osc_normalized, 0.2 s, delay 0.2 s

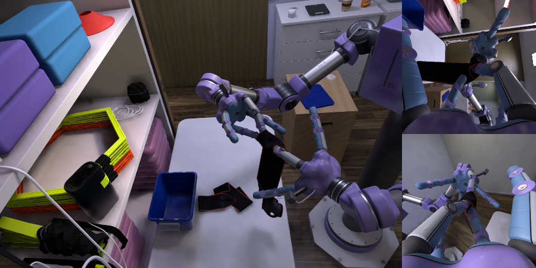R 687 -133 552, 0 99 -14, 49 -12 -86, 0, tips 0 -11 182, 116 0 177, 0 7 182, -116 0 177. L 674 -61 527, 0 -99 -14, 61 -11 78, 24, tips 0 22 179, 146 0 157, 0 -22 179, -146 0 158. Camera 1078 303 1140, -30 -66 -69, -83 54 -15

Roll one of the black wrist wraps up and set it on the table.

[0.000, 0.000, 0.000, 0.000, 0.000, 0.000, 1.00, 0.000, 0.000, 0.000, 0.000, 0.000, 0.000, 0.000, 0.000, 0.000, 0.000, 0.000, 0.000, 0.000, 0.000, 0.000, 0.000, 0.000, 0.000, 0.76, 0.000, 0.000, 0.000, 0.000, 0.000, 0.000, 0.000, 0.000, 0.000, 0.000, 0.000, 0.000]
